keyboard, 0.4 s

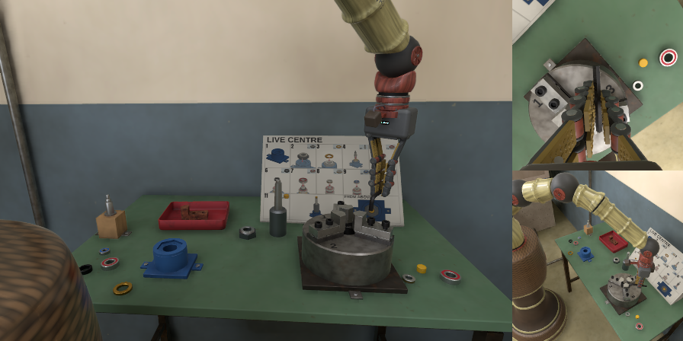R 281 231 653, 1 100 5, 72 3 -69, 6. Base. Camera 1168, 0 28 96, 100 1 0

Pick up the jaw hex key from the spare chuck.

> d3 f6 s5 e4 x6
